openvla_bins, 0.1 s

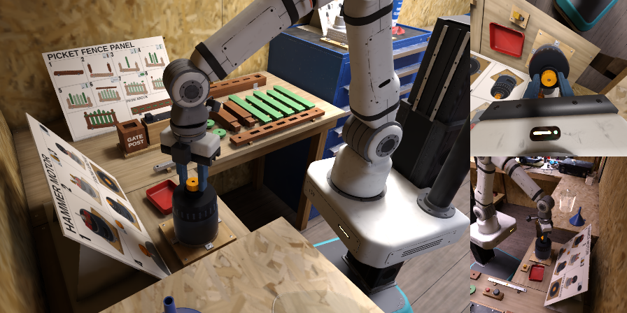R -90 54 686, -2 81 58, 91 25 -32, 36. Camera 614, 2 -81 -58

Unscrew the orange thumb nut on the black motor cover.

128 128 128 128 130 129 0
